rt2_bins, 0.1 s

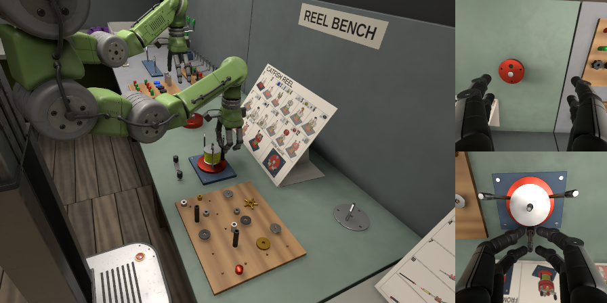R 490 -28 79, 0 0 -100, 0 100 0, 17, tips 19 -17 146, 18 16 146, -18 14 145, -18 -14 146. L 445 373 199, 0 0 -100, -1 100 0, 126, tips 18 74 147, 18 -74 147, -18 -74 147, -18 74 147. Base. Camera 140 -701 588, 38 73 -57, 90 -42 6

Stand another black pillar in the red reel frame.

0 128 128 128 128 128 128 218 128 128 128 128 128 128 128 128 128 128 128 128 128 128 128 128 128 128 0 128 128 128 128 128 128 128 128 128 128 128 128 128 128 128
